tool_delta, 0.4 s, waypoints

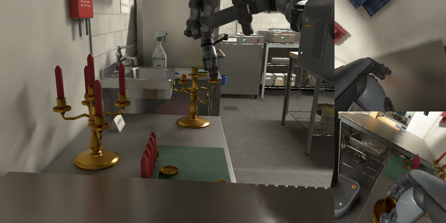R 219 252 1392, 17 98 -6, -19 -2 -98, 33, tips 17 22 123, 26 72 124, 6 72 124, -13 41 61. L 94 19 539, 0 100 0, 86 0 51, 96, tips 17 13 122, 29 -106 123, 6 -107 125, -18 -107 121. Base. Camera 1280, 0 30 95, 100 -1 0

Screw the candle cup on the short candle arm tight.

R501501500518503404501t500499500i500500500m500500500r500499505 L500500500 B500500500
